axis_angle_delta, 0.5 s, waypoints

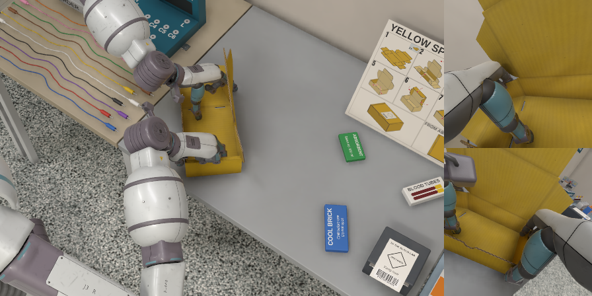R 613 -64 59, 9 14 -99, 95 -31 5, 65, tips 21 1 153, 22 119 155, 8 54 94. L 734 121 34, 25 -15 -96, -94 -27 -20, 80, tips 22 13 151, 22 -122 155, 9 -54 93. Base. Camera 326 -899 1483, 21 50 -84, 92 -39 0

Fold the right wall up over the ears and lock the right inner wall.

right position: 0.0 -0.5 -1.2; rotation: -0.93 0.29 -0.22 8.6; gripper: 6.5; thumb: 0.0 -0.1 0.0; index: -0.1 -0.3 0.0; middle: 0.0 0.0 0.0
left position: 0.2 0.3 -1.6; rotation: 0.21 -0.95 0.24 1.9; gripper: 6.3; thumb: 0.2 -0.4 0.1; index: -0.1 1.0 0.2; middle: -0.1 -0.2 0.1
base: 0.0 0.0 0.0
